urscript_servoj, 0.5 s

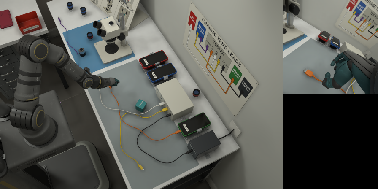R joints -53 39 -27 131 14 -23 40, 442 157 75, 10 22 -97, 97 -23 5, 14, tips 14 21 91, 14 58 92, 5 37 62. Torso joints 584. Base. Camera 260 -598 1300, 22 45 -87, 90 -43 0
servoj([-0.9271, 0.6736, -0.4654, 2.2801, 0.2427, -0.3959, 0.7002])
rq_move(211)
set_thumb([0.014, 0.021, 0.091])
set_index([0.014, 0.058, 0.092])
set_middle([0.005, 0.037, 0.062])
set_torso([0.584])
set_base([0.000, 0.000, 0.0000])

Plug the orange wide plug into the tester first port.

servoj([-0.8643, 0.7771, -0.3900, 2.2338, 0.1976, -0.4650, 0.7341])
set_index([0.013, 0.058, 0.091])
set_base([0.000, 0.000, -0.0001])
